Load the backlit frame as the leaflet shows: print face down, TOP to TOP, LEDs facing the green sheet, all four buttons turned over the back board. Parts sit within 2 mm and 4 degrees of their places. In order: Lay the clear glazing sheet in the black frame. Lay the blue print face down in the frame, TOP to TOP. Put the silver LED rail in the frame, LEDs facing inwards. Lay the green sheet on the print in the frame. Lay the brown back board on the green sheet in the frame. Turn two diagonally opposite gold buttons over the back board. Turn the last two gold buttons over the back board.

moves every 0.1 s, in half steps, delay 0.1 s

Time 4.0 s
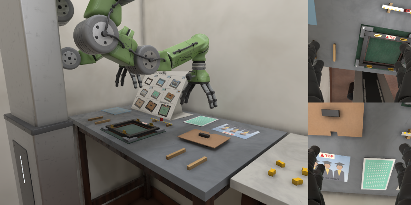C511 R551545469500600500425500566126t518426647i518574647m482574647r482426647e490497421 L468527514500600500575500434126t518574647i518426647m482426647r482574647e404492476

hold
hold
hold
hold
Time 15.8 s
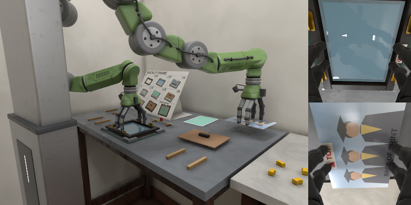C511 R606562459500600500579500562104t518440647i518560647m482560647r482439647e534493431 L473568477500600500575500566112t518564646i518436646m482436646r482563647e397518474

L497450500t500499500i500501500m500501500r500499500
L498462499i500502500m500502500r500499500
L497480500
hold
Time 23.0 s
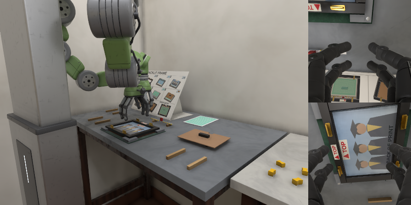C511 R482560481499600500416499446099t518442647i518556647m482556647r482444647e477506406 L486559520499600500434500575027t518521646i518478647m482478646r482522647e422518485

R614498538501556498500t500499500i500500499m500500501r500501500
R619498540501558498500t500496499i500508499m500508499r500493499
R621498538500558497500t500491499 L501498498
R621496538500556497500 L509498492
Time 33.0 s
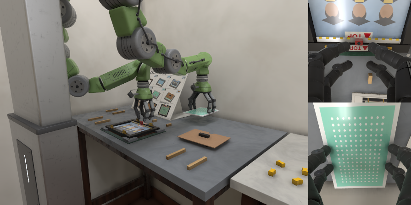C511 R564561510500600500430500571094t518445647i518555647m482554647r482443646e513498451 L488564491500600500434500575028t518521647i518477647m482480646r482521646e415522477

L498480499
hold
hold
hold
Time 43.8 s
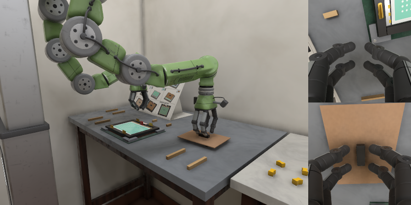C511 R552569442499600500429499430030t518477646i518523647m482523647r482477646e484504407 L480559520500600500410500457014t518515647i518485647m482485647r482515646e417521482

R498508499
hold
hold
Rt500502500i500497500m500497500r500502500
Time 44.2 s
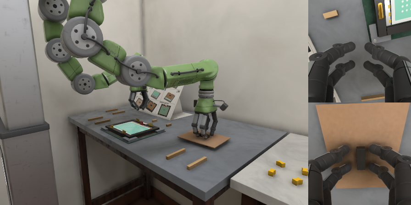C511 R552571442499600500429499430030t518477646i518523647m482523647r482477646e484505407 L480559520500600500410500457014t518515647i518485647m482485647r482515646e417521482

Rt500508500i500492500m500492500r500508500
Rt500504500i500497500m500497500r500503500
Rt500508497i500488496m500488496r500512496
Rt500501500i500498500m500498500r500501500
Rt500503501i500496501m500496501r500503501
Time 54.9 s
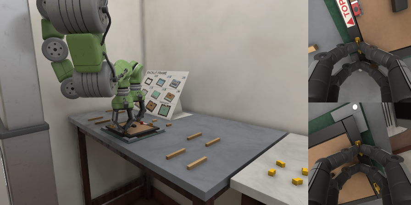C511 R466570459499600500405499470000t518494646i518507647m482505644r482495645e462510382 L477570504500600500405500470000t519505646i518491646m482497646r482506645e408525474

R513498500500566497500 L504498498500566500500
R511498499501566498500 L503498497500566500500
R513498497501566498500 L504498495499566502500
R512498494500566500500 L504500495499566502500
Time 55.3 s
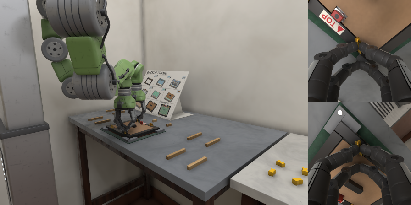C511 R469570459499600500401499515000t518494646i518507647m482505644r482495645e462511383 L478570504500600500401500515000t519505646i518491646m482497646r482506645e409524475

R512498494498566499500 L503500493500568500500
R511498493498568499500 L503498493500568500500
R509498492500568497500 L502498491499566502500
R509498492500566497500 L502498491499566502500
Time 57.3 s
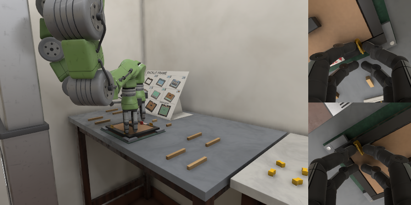C511 R474570455500600500478500598014t518485646i518515647m482511645r482488645e460515380 L481570501500600500478500598015t519515646i518484647m482489647r482512646e410523475

R498498499m500503501 L498496499i500501500
R498490499r500498501 L497490497r500501500
R503482500500502500500 L491480498500504500500r500501500
R516476503500514500500e498488512 L467474494500516500500e497500500
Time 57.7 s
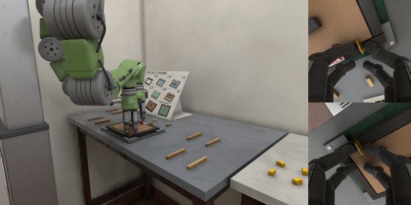C511 R474569455500600500478500598015t518484646i518515647m482514646r482486646e460515380 L481569501500600500478500598015t519515646i518484647m482485646r482514646e410523475

R537472509500530500500 L440470488500530500500
R559478519498550499500 L410478474500546500500
R575484535498564499500 L395486461500558500500
R577488554498570499500 L406492435499566502500
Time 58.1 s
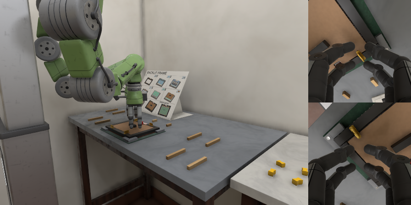C511 R484564459499600500505500600015t518484646i518515647m482515646r482485647e460514389 L467563497500600500504500600015t519515646i518484647m482485646r482515646e395523469

R571490571500568500500 L431492411499566502500
R559496573501558498500 L458498399499560502500
R547502563501546498500 L476504406499550502500
R527506540501528498500 L488510436499534502500
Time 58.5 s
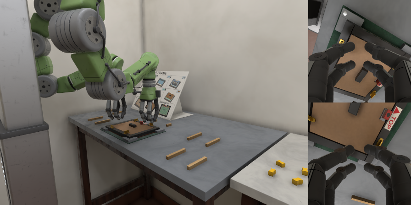C511 R496562471499600500545501589015t518484646i518515647m482515646r482485647e466515403 L455562481500600500542500591015t519515646i518484647m482485646r482515646e382521467

R512508517501512498500 L492510465500518500500
R502506504501504498500 L497508485
hold
hold
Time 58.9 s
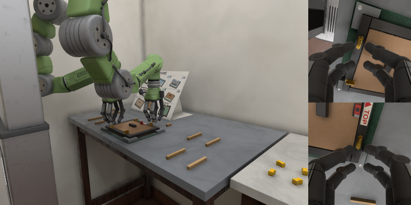C511 R500564477499600500557501582015t518484646i518515647m482515646r482485647e469515408 L453564473500600501557500582015t519515646i518484647m482485646r482515646e379521469

hold
R498506499 L501504498
R498512499 L503510497
R497520497500498500500 L501518496
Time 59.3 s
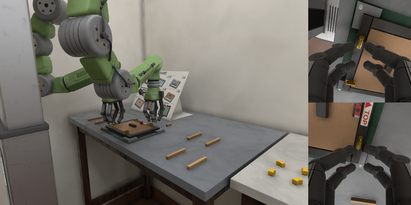C511 R500564477500600500557500582015t518484646i518515647m482515646r482485647e469516408 L453565472500600500556500583015t519515646i518484647m482485646r482515646e379521469

R497522497 L501524496
R498520499 L500520497500498500500
R498512499t500502500i500497500m500498500r500503500 L498512499t500498500i500503500m500502500r500498500
R498506499t500504500i500495500m500496500r500505500 Lt500496500i500505500m500504500r500496500
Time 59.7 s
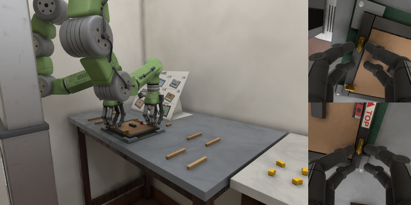C511 R500569477500600500556500583015t518484646i518515647m482515646r482485647e468517408 L454569472500600500556500583015t519515646i518484647m482485646r482515646e378522470

Rt500504500r500505500 L498502499i500505500r500496500
Rt500504500i500495500m500496500r500506500 Lt500496500i500505499m500504500r500496500
Rt500504500i500495500m500496500r500506500 Lt500496500i500506500m500504500r500496500
Rt500504500i500495500m500496500r500506500 Lt500496500i500505500m500504500r500496500
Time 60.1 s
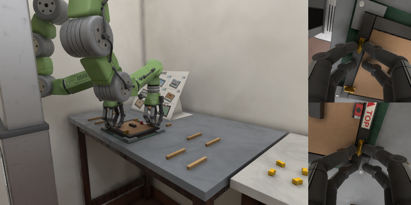C511 R500570477500600500556500583006t518489646i518511647m482511646r482490647e468517408 L454570472500600500556500583006t519511646i518489647m482489646r482511646e378522470

Rt500504500i500500499m500496500 Lt500501500i500505500m500504500r500495500
Rt500504500i500500499m500496500 Li500501500m500504500r500495500
Rt500504498i500490496m500493497r500509496 Lt500494497i500508496m500507497r500493497
Rt500514492i500474487m500478488r500524486 Lt500482492i500523487m500521488r500479488
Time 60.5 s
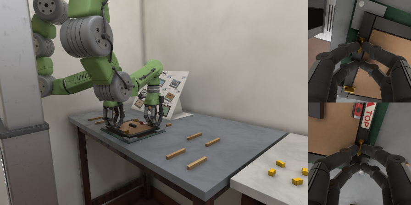C511 R500570477499600500556500583002t518493647i518510647m482508647r482494647e468517407 L454570472500600500556500583002t519511647i518493647m482493647r482507647e378522470

Rt500518489i500468482m500472483r500530481 Lt500473485i500535475m500533476r500467476
Rm500473483 Lt500472483i500538472m500536473r500465473
R498498499500498500500t500521487i500467479m500470480r500531478 Lm500535475r500466475
R498498499500490500500t500524485i500464476m500467477r500534475 L500498500500490500500
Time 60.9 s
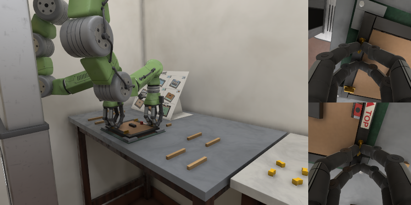C511 R500570477500600500556500583000t518493646i518507646m482506646r482496646e468517407 L454570472500600500556500583000t519508646i518494646m482495645r482504645e378522470

R498498499500480500500t500526483i500461472m500464474r500537472 L500498503500480500500t500474484
R499498502500464500500t500525484 L502498507501462498500
R500498503500448500500 L504498508501448498500
R499498504500438500500 L504498511501438498500
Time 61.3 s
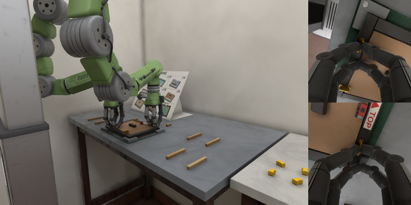C511 R500570477500600500544500590000t519494646i518507647m482506645r482497646e468517408 L454570473499600499544501590000t518508646i518494646m482495645r482504645e379522469

R499498504499434502500 L503498513502434501500
R498498506499434502500 L500498513502434501500
R496498505500434500500 L498498512503434500500
R496498505500432500500 L497498513503434500500
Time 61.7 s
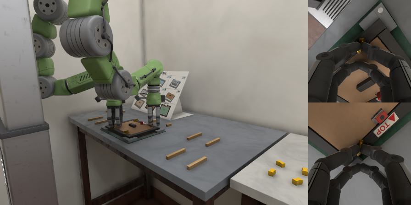C511 R500570479499600500500500600000t519494646i518507647m482506645r482497646e469516409 L455570475499600499499501600000t518508646i518494646m482495645r482504645e380523468

R495498503498432499500 L496498512503434500500
R495498503498434499500 L493500512502434501500
R496498502500434500500 L491500511500434500500
R494498501500432500500 L490498510502432501500
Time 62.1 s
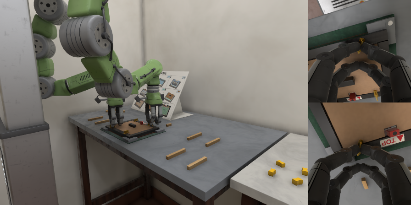C511 R500570480500600500448500586000t519494645i518507647m482506645r482497646e469514410 L454570479500600499448501586000t518507646i518494646m482495645r482504645e380523467

R493498502498432499500 L488498508502434501500
R493498502498436499500 L489500507502436501500
R492498501500442500500 L489500504502440501500
R493498499500454500500 L490498502502454501500
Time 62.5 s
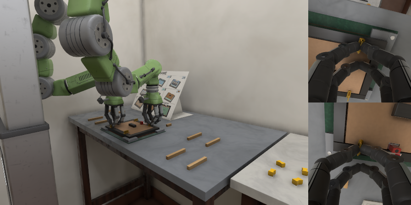C511 R498570481500600500415500553000t519494645i518507647m482506645r482497646e469513410 L453570481500600499415501553000t518508646i518494646m482495645r482504645e378523466

R496498499498468499500 L494500501502470501500
R497500497498484499500 L496500499502486501500
hold
Rt498525484i501460471 L497500500502498501500
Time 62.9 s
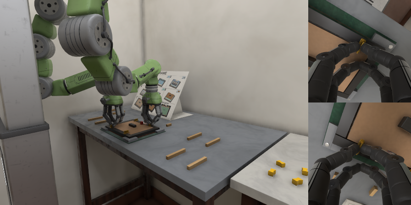C511 R498570482499600500407499536000t520494646i518508647m482506645r482497646e469513410 L452570481500600499407501536000t517508646i518493647m482495645r482504645e378523466

Ri502460471 Lt502474484i499539471
R498498499500500500500i502460471 Li498539470
Ri502460471 Li498539470
Rt497525484i502460471 Li498539470
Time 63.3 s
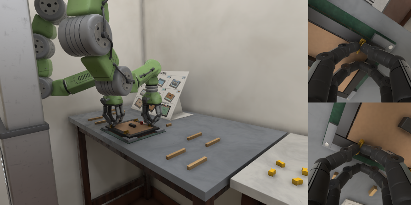C511 R498570482499600501407499536000t520494646i518508647m482506645r482497646e469513410 L452570481500600499407501536000t517508646i518493647m482495645r482504645e378523466

Ri502460471 Li498539470
R498498499500500500500i502460471 Li498539470
Ri502460471 Li498539470
Rm500465474r500536472 Lm500534475r500467475
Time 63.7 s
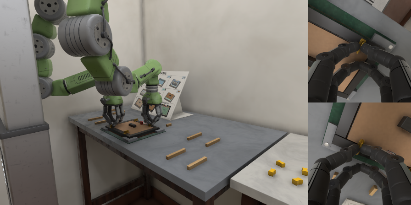C511 R498570482498600502407498537000t520494646i518508647m482506645r482497646e469513410 L452570481500600499407501536000t517508646i518493647m482495645r482504645e378523466

Rm500466474r500535472 Lm500533475r500468475
Rt498524485i500462473m500468476r500533474 Lt502475485i500538472m500531477r500470477
Rt499512494i500480490m500485491r500516490 Lt501488494i500520489m500515491r500486491
Rt500499500i500500501m500503500r500497500 Lt500501500i500500501m500496500r500503500
Ri500501500m500505501r500495501 Li500499500m500495501r500504501
Rt500498500i500502500m500505501r500494501 L498500499t500502500i500498500m500494501r500505501
Ri500502499m500505500r500495500 Lt500502499i500498499m500495500r500505500
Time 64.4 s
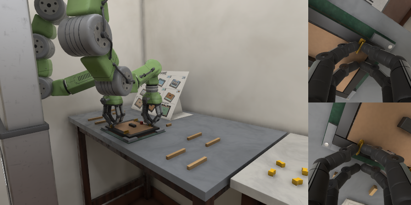C511 R498570482498600501407498537002t520491646i518509648m482509645r482493646e469513410 L452570481500600500407500536002t517509646i518491648m482492645r482508645e378523466

Rt500497499i500503499m500504500r500496500 Lt500503500i500497499m500496500r500504500
Rt499493500i500506499m500505500r500492500 Lt501505500i500493499m500495501r500506501
Ri500505500m500504501 Lt501504501i500494500m500495502
Rt499497501 Li500496500r500504501
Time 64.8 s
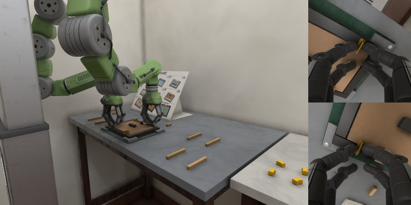C511 R498570482498600501407498536013t519485646i518514646m482515646r482485646e469513410 L452570481500600500407500536012t518514646i518486646m482486646r482514646e378523466

Lr500502501
R500494497r500500501 L498494499
R498486496498500499500t500499500i500502500m500501500r500499500 L498486499t501501500i500499500m500499500r500501501
R500468490497506497500t500493500i500507500m500507500r500494500 L496470499500506500500t501507500i500494500m500494500r500506500
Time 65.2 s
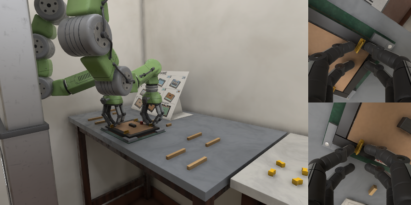C511 R498569482499600501407498536015t519485647i518515647m482516646r482483647e469513410 L452569481500600500407500536015t518515646i518485647m482484647r482516646e378523466

R501450483498514499500t500487500i500512500m500512500r500488500 L493452502500516500500t500512500i500488500m500488500r500512500
R504436473500526500500t500483500i500516500m500516500r500484500 L488438508500526500500t500516500i500484500m500484500r500516500
R508430465500538500500t500484500i500517500m500516500r500484500 L483430512500538500500t500517500i500482500m500483500r500517500
R510428459498546499500 L479428514500546500500
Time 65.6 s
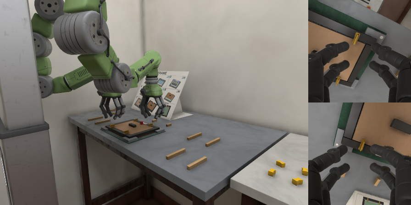C511 R499556477500600501415499552047t519468647i518531647m482531646r482469647e468510407 L450556483500600500414500552046t518532647i518470647m482469647r482531647e379520465

R510430459497548500500 L480428515500548500500t500506500i500493500
R508442465499540502500t500498500 L483440512502540501500
R504460475500528500500 L488458508502528501500
R503478487498516499500e498494496 L496476505500516500500e495466496
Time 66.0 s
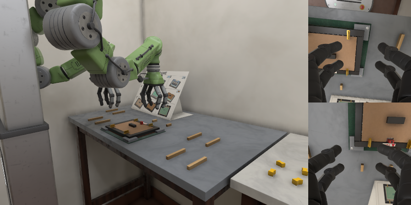C511 R501544470500600501433499574059t519463647i518537647m482537646r482463646e467505404 L446544485500600500432500573059t519537647i518463647m482462647r482537647e378510464

R501492496 L500490503
hold
hold
hold
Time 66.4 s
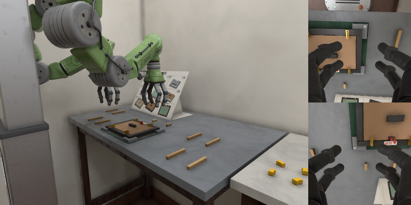C511 R501543469500600500435500576059t519463647i518537647m482537646r482463646e467505404 L446543486500600499434500575059t519537647i518463647m482462647r482537647e378507463

hold
hold
hold
hold
hold
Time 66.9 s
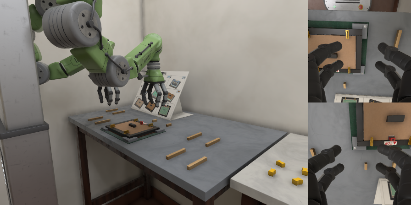C511 R501543469500600500435500576059t519463647i518537647m482537646r482463646e468505404 L446543486500600499434500575059t519537647i518463647m482462647r482537647e378507463

hold
hold
hold
hold
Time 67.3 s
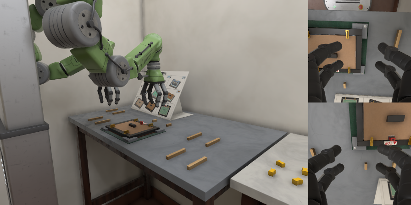C511 R501543469500600500435500576059t519463647i518537647m482537646r482463646e468505404 L446543486500600499434500575059t519537647i518463647m482462647r482537647e378507463

hold
hold
hold
hold
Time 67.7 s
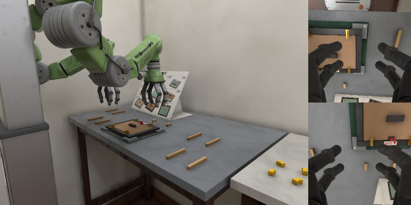C511 R501543469500600500435500576059t519463647i518537647m482537646r482463646e468505404 L446543486500600499434500575059t519537647i518463647m482462647r482537647e378507463

done
